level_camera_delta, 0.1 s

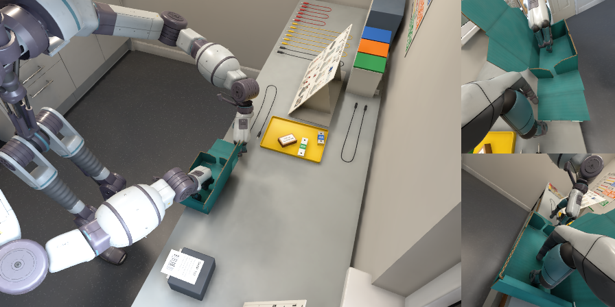R -121 1074 656, 6 100 0, 49 -3 87, 15, tips 24 34 153, 23 83 155, 9 54 93. L 24 1072 876, 0 99 16, -1 -16 99, 31, tips 21 -23 153, 21 -94 155, 9 -54 93. Base. Camera 1878, -1 79 61, 100 1 0

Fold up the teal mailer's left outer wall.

R499514499502500499504t501497501i500500500m500500500 L500494502501500501499t500500500i500502500m500500499 B500500500
